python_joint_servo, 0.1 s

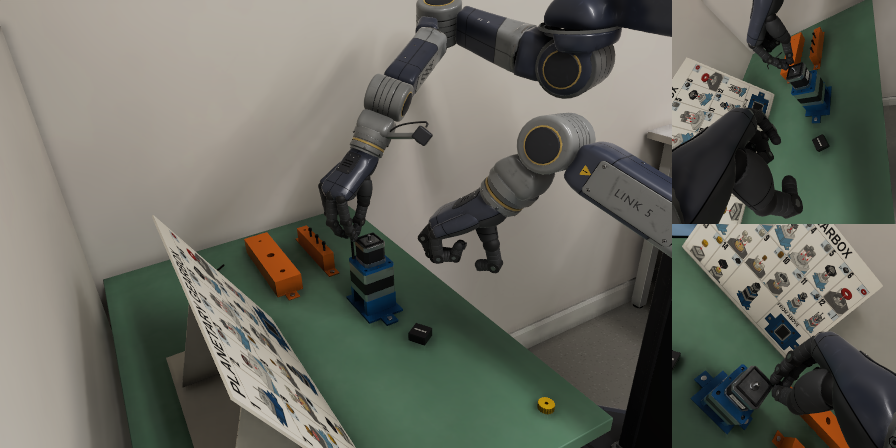R joints 70 100 -102 106 78 -41 29, 502 -272 152, 1 -1 -100, 96 26 1, 0, tips 15 39 124, 24 52 125, 6 54 125, -10 40 64, -22 40 58. L joints 20 70 -73 103 59 -76 21, 437 -56 171, 0 0 -100, -57 82 0, 27, tips 16 -18 107, 16 -76 108, 6 -44 74, -10 -40 66, -22 -39 60. Torso joints 559. Base. Camera 845 470 607, -34 -81 -47, -90 43 -9
right.servo_j([1.221, 1.751, -1.784, 1.854, 1.363, -0.716, 0.506])
right.gripper.move(0.000)
right.move_thumb(0.015, 0.039, 0.124)
right.move_index(0.024, 0.052, 0.125)
right.move_middle(0.006, 0.054, 0.125)
right.move_ring(-0.010, 0.040, 0.064)
right.move_little(-0.022, 0.040, 0.058)
left.servo_j([0.347, 1.216, -1.272, 1.795, 1.038, -1.321, 0.368])
left.gripper.move(0.027)
left.move_thumb(0.016, -0.018, 0.107)
left.move_index(0.016, -0.076, 0.108)
left.move_middle(0.006, -0.044, 0.074)
left.move_ring(-0.010, -0.040, 0.066)
left.move_little(-0.022, -0.039, 0.060)
torso.move(0.559)
base.move(0.000, 0.000, 0.000)

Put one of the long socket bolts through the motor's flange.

right.servo_j([1.218, 1.752, -1.796, 1.851, 1.359, -0.704, 0.509])
right.move_thumb(0.015, 0.041, 0.124)
right.move_middle(0.006, 0.053, 0.125)
right.move_ring(-0.010, 0.040, 0.065)
right.move_little(-0.021, 0.039, 0.058)
left.servo_j([0.347, 1.214, -1.273, 1.794, 1.036, -1.319, 0.367])
left.move_little(-0.021, -0.039, 0.060)
